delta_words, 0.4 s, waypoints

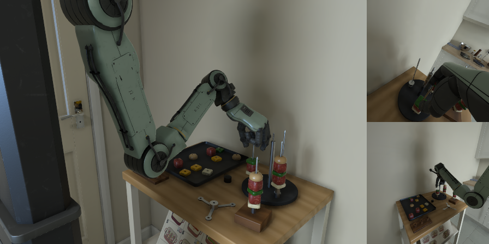R 242 411 975, 14 97 20, 83 0 -56, 24, tips 19 25 149, 20 85 151, 8 53 90, -13 48 80. Base. Camera 584, 0 32 95, 100 1 0

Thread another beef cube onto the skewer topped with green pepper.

R left 1 up 2 near 2 open 3t500499500i499504500m500500500r500500500 B500500500
